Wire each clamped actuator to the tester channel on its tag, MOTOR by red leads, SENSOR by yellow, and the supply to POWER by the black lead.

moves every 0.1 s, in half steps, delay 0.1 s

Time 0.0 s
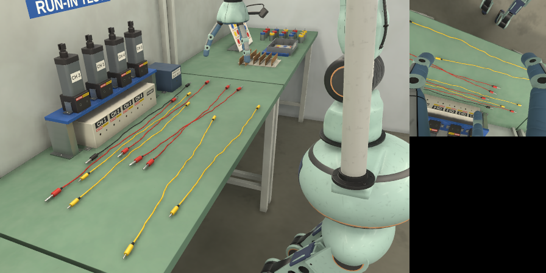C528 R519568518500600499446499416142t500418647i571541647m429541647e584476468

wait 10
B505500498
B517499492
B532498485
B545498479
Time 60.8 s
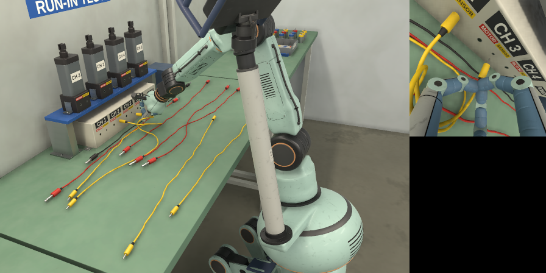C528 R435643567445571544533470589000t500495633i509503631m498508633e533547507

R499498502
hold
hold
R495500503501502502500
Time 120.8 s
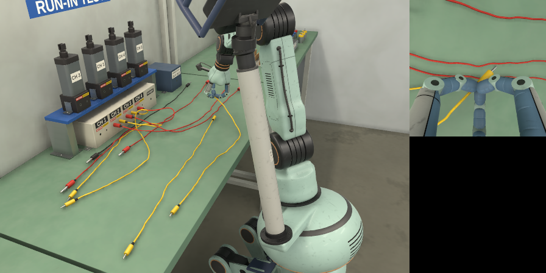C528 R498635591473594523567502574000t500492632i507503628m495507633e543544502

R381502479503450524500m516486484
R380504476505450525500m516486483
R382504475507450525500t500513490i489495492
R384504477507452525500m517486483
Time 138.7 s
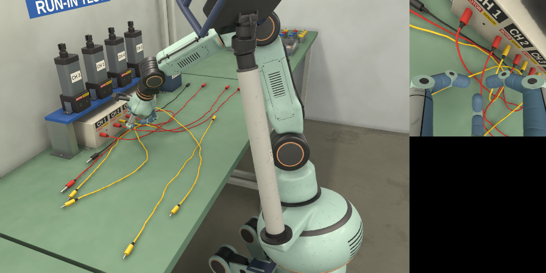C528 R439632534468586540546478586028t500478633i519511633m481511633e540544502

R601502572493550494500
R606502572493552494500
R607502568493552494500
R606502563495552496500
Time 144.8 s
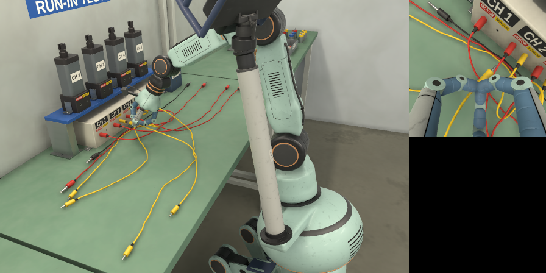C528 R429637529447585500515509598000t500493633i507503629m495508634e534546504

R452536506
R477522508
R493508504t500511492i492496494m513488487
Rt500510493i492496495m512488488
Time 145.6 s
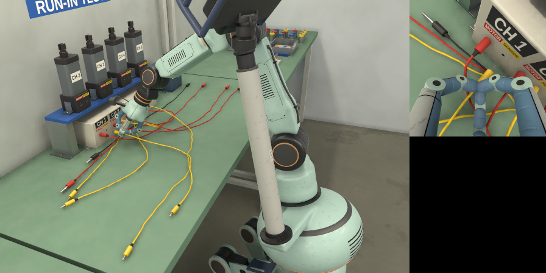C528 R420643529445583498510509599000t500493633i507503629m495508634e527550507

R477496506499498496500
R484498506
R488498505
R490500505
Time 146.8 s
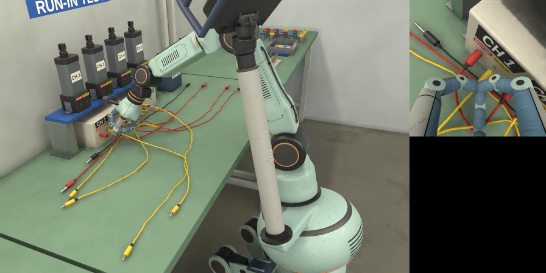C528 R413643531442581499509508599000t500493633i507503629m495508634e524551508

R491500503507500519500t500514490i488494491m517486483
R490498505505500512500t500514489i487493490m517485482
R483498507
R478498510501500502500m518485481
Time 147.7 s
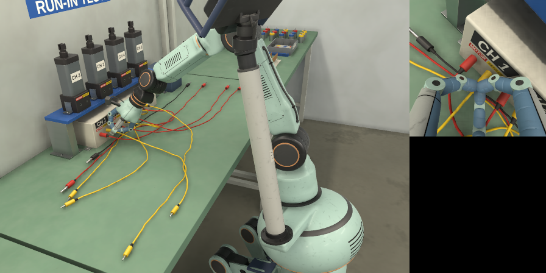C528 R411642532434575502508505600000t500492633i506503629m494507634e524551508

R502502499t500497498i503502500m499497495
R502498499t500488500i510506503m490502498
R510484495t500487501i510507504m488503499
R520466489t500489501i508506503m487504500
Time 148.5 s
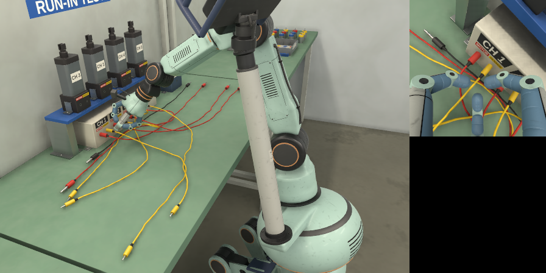C528 R421633530434575502509505600026t500479632i518510632m481511632e538545503

R575480585500504485500
R573486597498504487500
R572488599497504489500
R573490597499502489500
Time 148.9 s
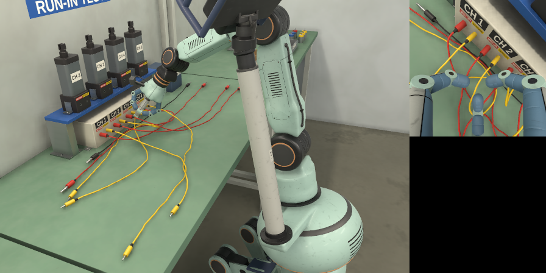C528 R440628551442581503512505599028t500478633i519511632m481511632e542544502

R574490595498502493500
R576490596497500497500
R577488596498500499500
R579490593499500502500
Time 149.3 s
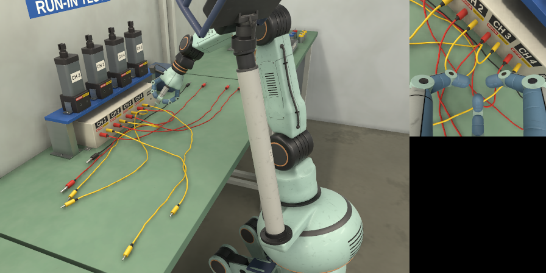C528 R455626569444583501512507599028t500478633i519511632m481511632e541545504

R581488591500498506500
R580490589500498506500
R580490587503498509500
R574490579507498512500
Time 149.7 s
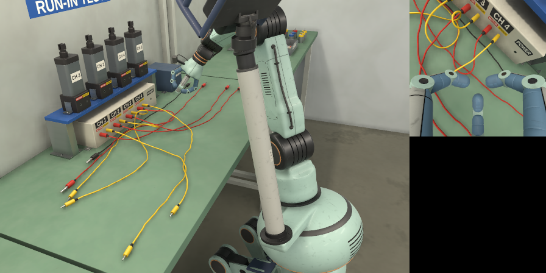C528 R472623589439580500510508599028t500478633i519511632m481511632e540547512

R559492560505498510500
R540496541505498506500
R520500523
hold
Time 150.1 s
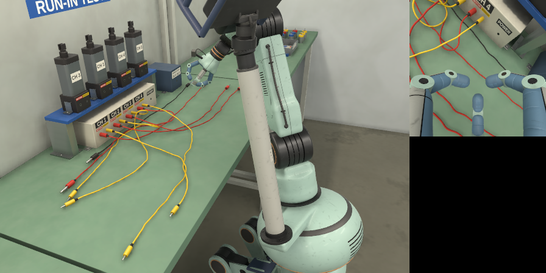C528 R484621600434575502508505600028t500478633i519511632m481511632e540548517

R500500500
hold
B500499501
B501496507
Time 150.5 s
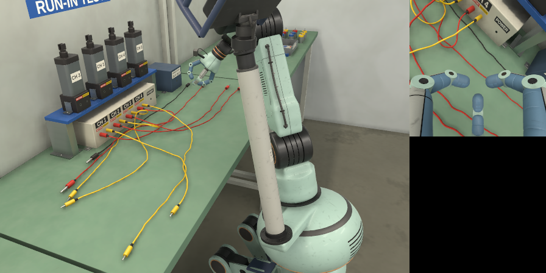C528 R484621601434575502508504600028t500478633i519511632m481511632e540548517

B504489518
B507481530
B510475540
B511471547
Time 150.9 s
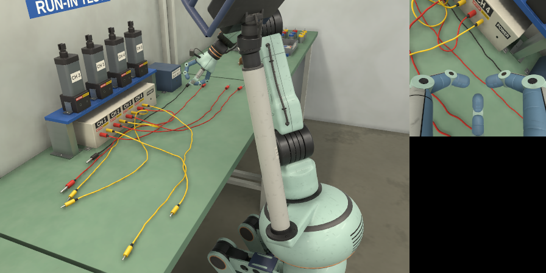C528 R478621601434575497500504600028t500478633i519511632m481511632e541548523

B512469551
B511470549
B510473545
B508479536
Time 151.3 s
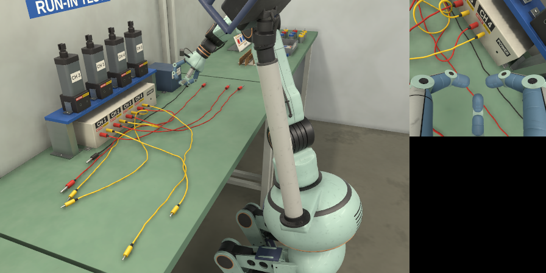C528 R466621602436575487485504599028t500478633i519511632m481511632e540548533

B506485526
B503492513
hold
hold
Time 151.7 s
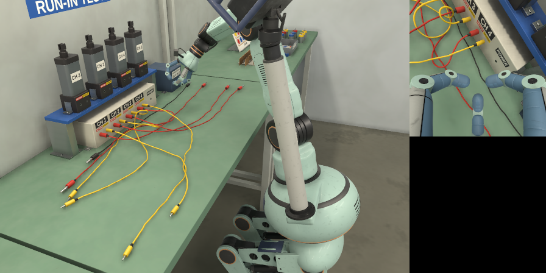C528 R462621601436575484480504598028t500478633i519511632m481511632e539548537

hold
hold
hold
hold
R506502516492514498500
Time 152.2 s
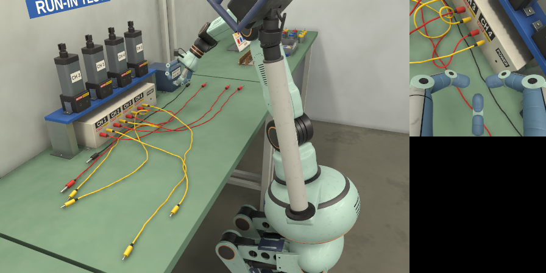C528 R462621601436575484482505598028t500478633i519511632m481511632e539548537

R512504535485528495500
R515508553479540494500
R519508562475546492500
R522508565473550492500
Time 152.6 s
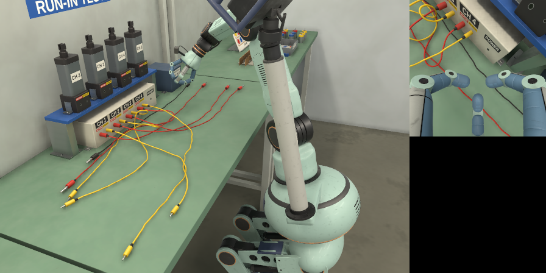C528 R465623612436576490508520598028t500478633i519511632m481511632e538550541

R522508565473552494500
R522510565472554496500
R522510565474552496500
R524508566474554496500
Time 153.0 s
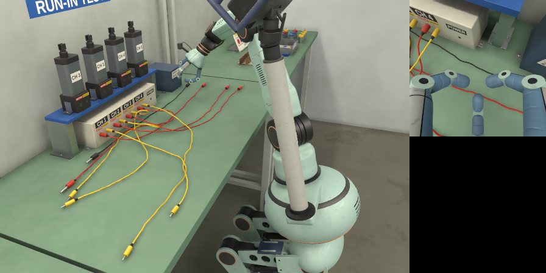C528 R470625627437578499546538580028t500478633i519511632m481511632e538553548

R525508564475552499500
R527506564475552501500
R527504564475552501500
R525502564475552501500
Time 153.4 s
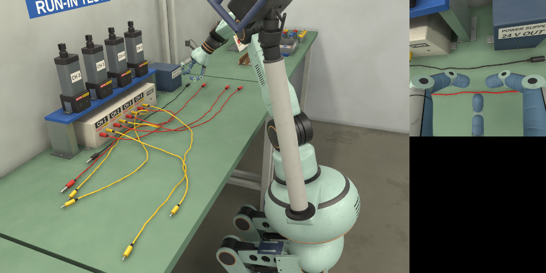C528 R476626641439579507572551547028t500478633i519511632m481511632e538556555

R525502562476552503500
R527504562476552503500
R529504563475554505500
R528512565475554507500
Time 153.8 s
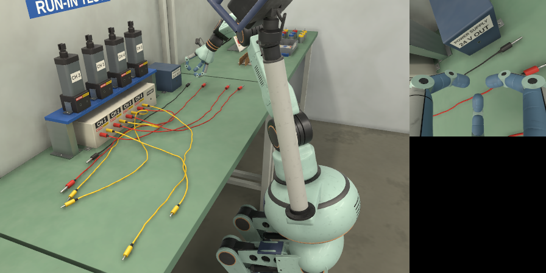C528 R482627656442580516581558505028t500478633i519511632m481511632e539560562

R528518561477552508500
R523516549482542505500
R517512534488530505500
R509508519495518503500
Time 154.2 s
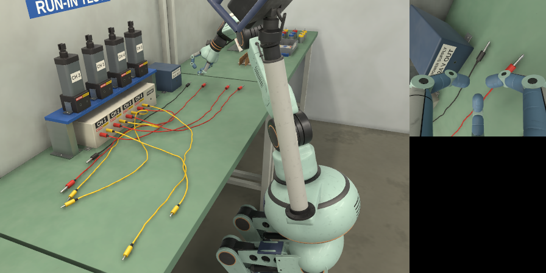C528 R488630667444580522574560471028t500478633i519511632m481511632e540564568

hold
hold
hold
Rt500501500m500500501
Rt500509504i496499502m502499505
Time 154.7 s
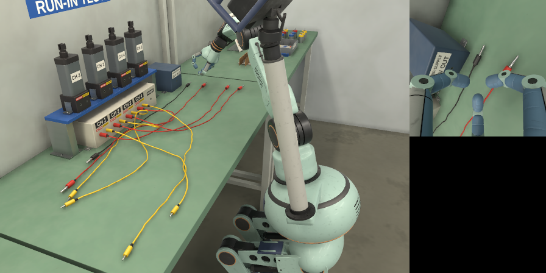C528 R488631667445580524574560469028t500478633i519511632m481511632e540564568

Rt500525507i496500515m502498515
Rt500541504i496502521m500499520
Rt500546493i495501518m504497517
Rt500531491
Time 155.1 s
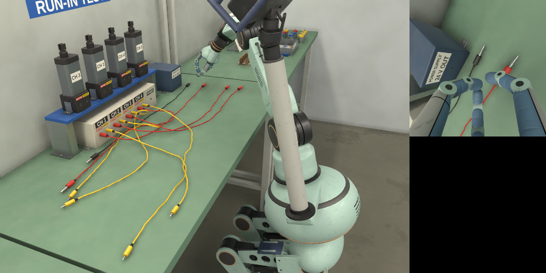C528 R488631667445580524574560469025t500516640i518514653m479512653e540564568

hold
Rt500503499m503498499
Rt500498502i497498497m506496495
Rt500490507i497496485m504497485
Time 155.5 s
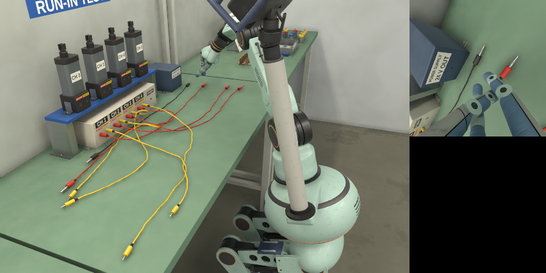C528 R488631667445580524574560469025t500530634i512512655m486508654e540564568

Rt500477513i501496467m501499467
Rt500473512i504498459m497502460
Rt500479509i508503470m492505471
Rt500486506i504505480m497505480
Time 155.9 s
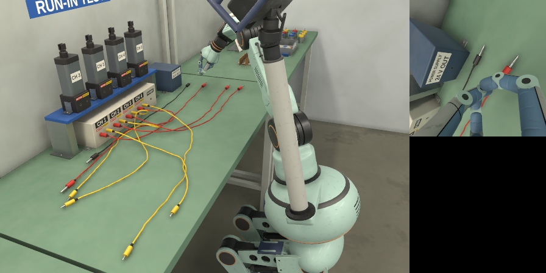C528 R488631667445580524574560469008t500508644i513506616m487506617e540564568

Rt500492503i503503495
Ri502501497m498502497
R497500503t500497500m498501499
R476508511t500499500
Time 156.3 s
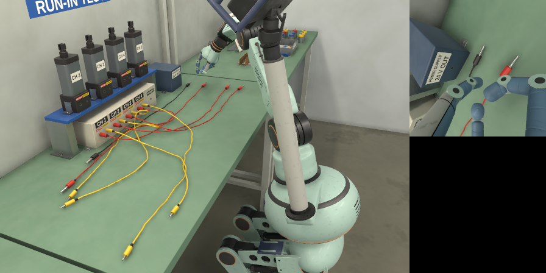C528 R488631668445580524574560469009t500500647i516509609m484509609e539564569

R450520520
R431530527
R429534529499500502500
R445538523
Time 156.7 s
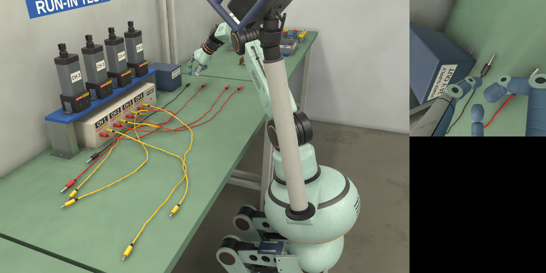C528 R474636673445580523574560469009t500500647i516509609m483509609e534573576

R466540515
R481536507
R489534503
R496528501
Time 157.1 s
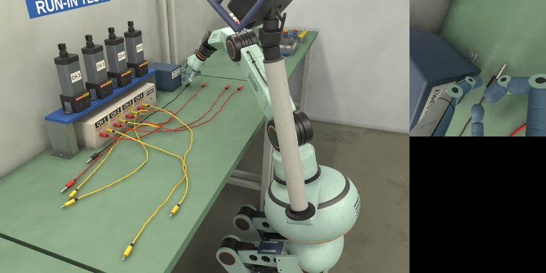C528 R469645675444580523573560469009t500500647i516509609m483509609e532578579

R502524501
R507518498
R512514495
R524506490
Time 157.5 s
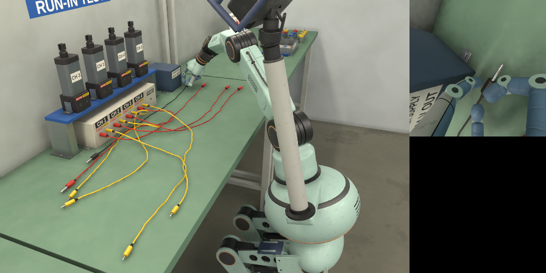C528 R470649675444580523573560469009t500500647i516509609m483509609e532578579

R531502486
R534500485
R534500485
R533500487
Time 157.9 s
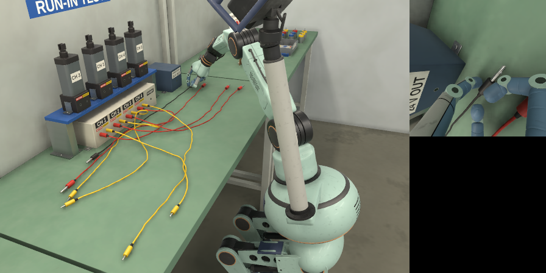C528 R478649671444579524573561469009t500500647i516509609m483509609e534573576

R533500487
R534500485
R534500485
R533500487
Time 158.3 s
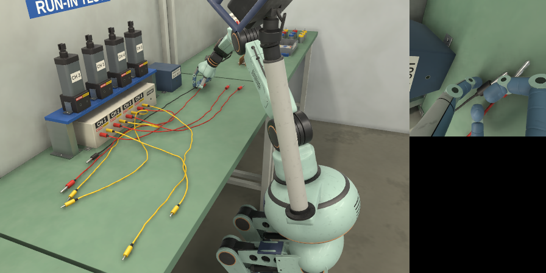C528 R485649668444579524573561469009t500500647i516509609m483509609e537569573

R533500487
R529496488
R524488490
R514472494
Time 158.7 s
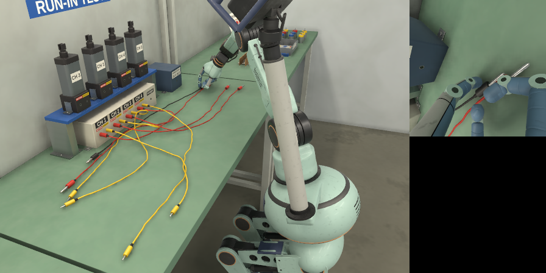C528 R491648666444579524573561469009t500500647i516509609m483509609e539566571

R507456498
R514436494
R529428486
R534432485
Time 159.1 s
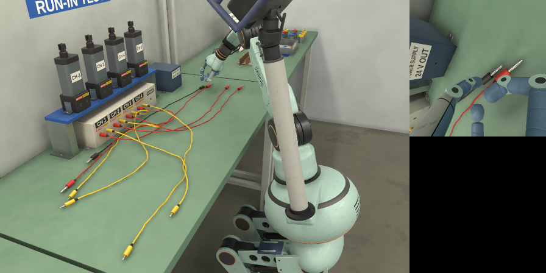C528 R495635664444579524573561469009t500500647i516509609m483509609e542561566

R528448490
R516472494
R505490497
hold
